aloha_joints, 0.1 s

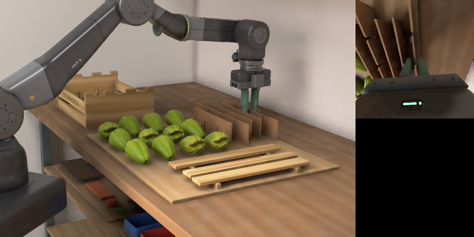R joints 35 64 33 0 84 -87, 609 -466 65, 0 0 -100, 79 -62 0, 20. Torso joints 381. Camera -1004 -939 505, 88 38 -27, 40 -92 1
[0.613, 1.109, 0.568, 0.001, 1.464, -1.521, 0.18, 0.381]

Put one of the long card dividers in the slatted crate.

[0.613, 1.117, 0.573, 0.001, 1.453, -1.521, 0.00, 0.381]
